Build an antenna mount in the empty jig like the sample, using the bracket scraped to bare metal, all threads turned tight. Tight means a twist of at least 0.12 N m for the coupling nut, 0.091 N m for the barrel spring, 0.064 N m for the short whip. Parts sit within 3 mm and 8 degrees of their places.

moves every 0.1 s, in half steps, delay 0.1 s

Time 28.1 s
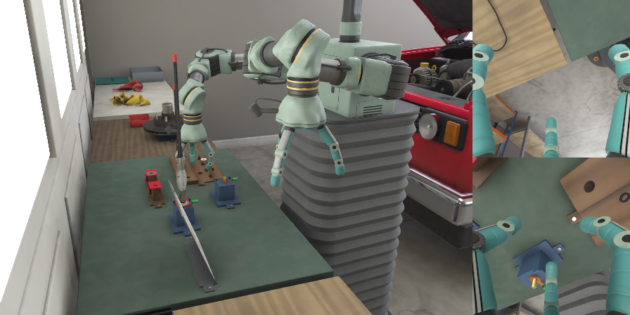C521 R456632582500600500573500568081t500451646i542524646m458525647e474554648 L531580446500600500464500593142t500582647i571459647m429459647e517535513

R359502521
R368502520
R384504519
R417508515
R452512509
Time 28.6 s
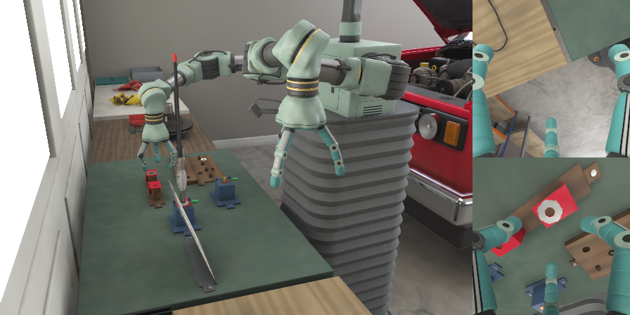C521 R427634586501600500573500568081t500451646i542524646m458525647e473556637 L531580446500600500464500593142t500582647i571459647m429459647e517535513

R481508503
hold
hold
hold
hold
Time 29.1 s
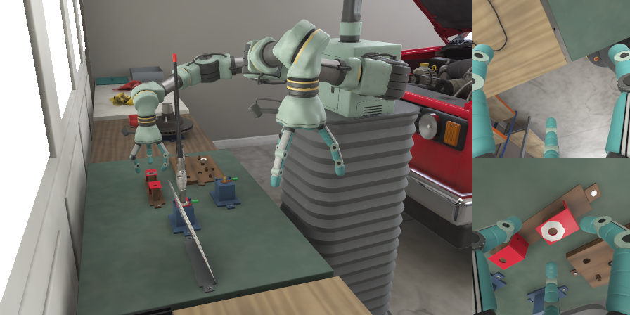C521 R424635587500600500573500568081t500451646i542524646m458525647e474558635 L531580446500600500464500593142t500582647i571459647m429459647e517535513

hold
R506510501
R506522501
R506528501
R506526501
R506516501
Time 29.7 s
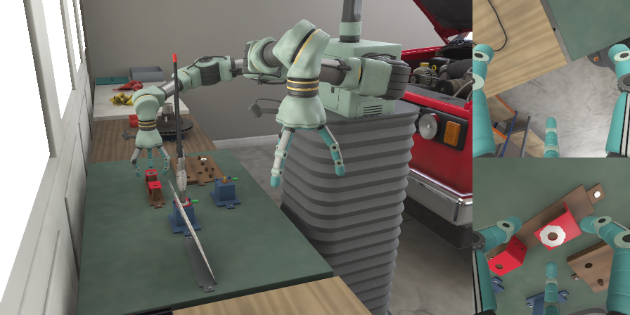C521 R424639587500600500573500568081t500451646i542524646m458525647e474560634 L531580446500600500464500593142t500582647i571459647m429459647e517535513

hold
R503498501
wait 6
R506496501
hold
hold
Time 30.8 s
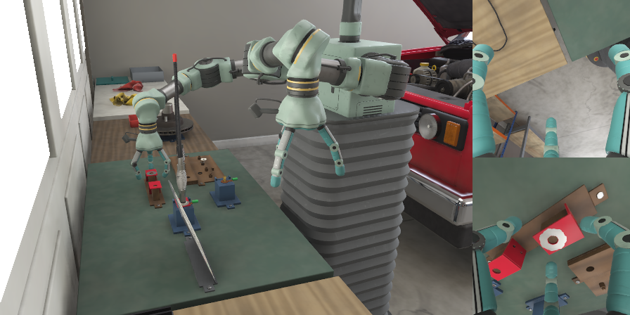C521 R424641586500600500573500568081t500451646i542524646m458525647e474562634 L531580446500600500464500593142t500582647i571459647m429459647e517535513

hold
Rt500505500i496498500m504497500
hold
Rt500505500i496498500
Rt500505500i496497500m504498500
Rt500505500i496497500m505498500
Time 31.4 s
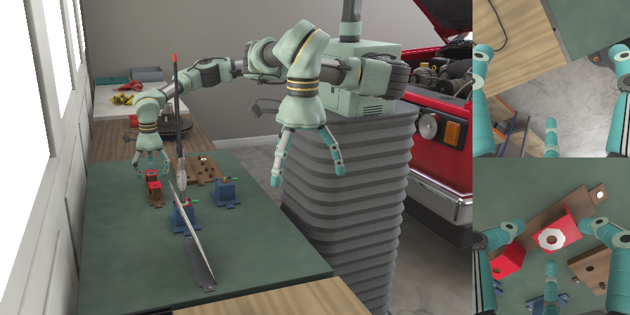C521 R424641587500600500573500568072t500457646i538522647m462522647e474562634 L531580446500600500464500593142t500582647i571459647m429459647e517535513

Rt500505500i496497500m505498500
Rt500505500i500501500m505497500
Rt500505500i501501500m505497500
Rt500505500m505497500
Rt500505500m505497500
